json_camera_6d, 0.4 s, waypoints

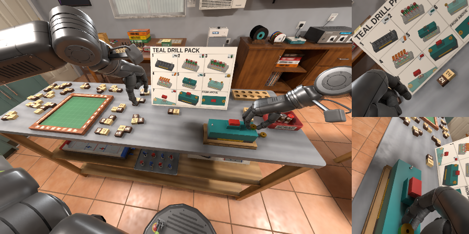R 300 34 449, 4 69 72, -91 -27 31, 16, tips 14 31 124, 24 63 125, 7 62 125, -10 40 60, -21 39 55. L -126 -79 420, 4 69 73, -31 70 -65, 39, tips 15 -9 124, 15 -83 125, 7 -43 74, -10 -40 66, -22 -39 60. Base. Head 18 40. Camera 418, -4 -68 -73
{"right": {"position": [0.300, 0.034, 0.449], "rotation": [-0.403, 0.673, -0.620, -0.914, -0.266, 0.306], "gripper": 0.016, "thumb": [0.014, 0.031, 0.124], "index": [0.024, 0.063, 0.125], "middle": [0.007, 0.062, 0.125], "ring": [-0.010, 0.040, 0.060], "little": [-0.021, 0.039, 0.055]}, "left": {"position": [-0.126, -0.079, 0.420], "rotation": [0.951, 0.200, -0.237, -0.309, 0.699, -0.645], "gripper": 0.039, "thumb": [0.015, -0.009, 0.124], "index": [0.015, -0.083, 0.125], "middle": [0.007, -0.043, 0.074], "ring": [-0.010, -0.040, 0.066], "little": [-0.022, -0.039, 0.060]}, "base": [0.000, 0.000, 0.000], "head": [0.314, 0.700]}

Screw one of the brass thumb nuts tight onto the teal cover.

{"right": {"position": [0.299, 0.034, 0.449], "rotation": [-0.896, 0.344, -0.280, -0.442, -0.642, 0.627], "gripper": 0.002, "thumb": [0.018, 0.047, 0.119], "index": [0.023, 0.056, 0.123], "middle": [0.006, 0.055, 0.122], "ring": [-0.010, 0.041, 0.057], "little": [-0.021, 0.040, 0.052]}, "left": {"position": [-0.127, -0.079, 0.420], "rotation": [0.948, 0.205, -0.244, -0.316, 0.702, -0.638], "gripper": 0.039, "thumb": [0.015, -0.010, 0.124], "index": [0.015, -0.083, 0.125], "middle": [0.007, -0.044, 0.073], "ring": [-0.010, -0.040, 0.066], "little": [-0.021, -0.039, 0.060]}, "base": [0.000, 0.000, -0.001], "head": [0.314, 0.700]}
